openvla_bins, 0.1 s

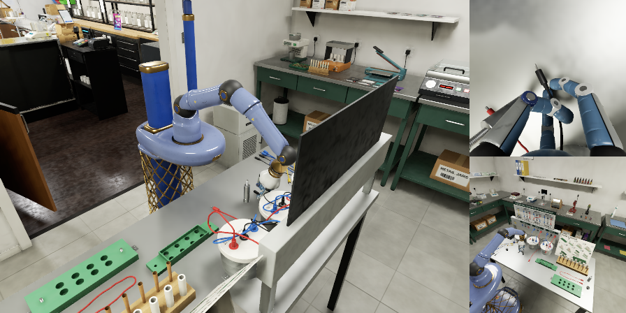R 106 160 1251, -34 65 68, 72 64 -24, 19, tips 0 28 101, 11 6 145, -11 6 145. Base. Camera 794, 2 -86 -51

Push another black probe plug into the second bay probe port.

128 128 128 128 128 128 73 128 128 128 131 130 129 125 130 129 128 128 128
